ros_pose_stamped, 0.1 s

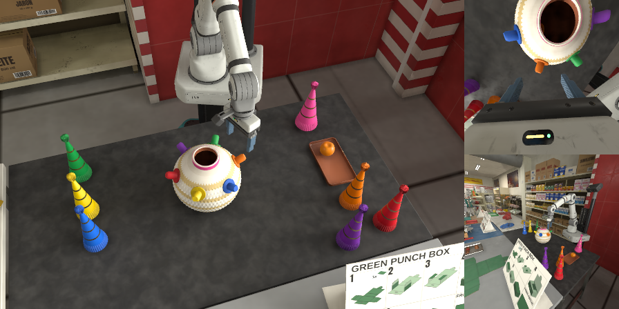R 543 151 252, -1 -2 -100, -70 -72 2, 80. Base. Camera 1399 169 1290, -61 -3 -79, -7 100 1
pose: {position: {x: 0.5435, y: 0.1507, z: 0.2516}, orientation: {x: 0.926, y: -0.377, z: 0.000, w: 0.011}}
gripper: {position: 0.0796}
base: {forward: 0.0000, left: 0.0000, turn_left: 0.000}

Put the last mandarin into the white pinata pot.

pose: {position: {x: 0.5215, y: 0.2000, z: 0.2423}, orientation: {x: 0.929, y: -0.369, z: -0.006, w: 0.008}}
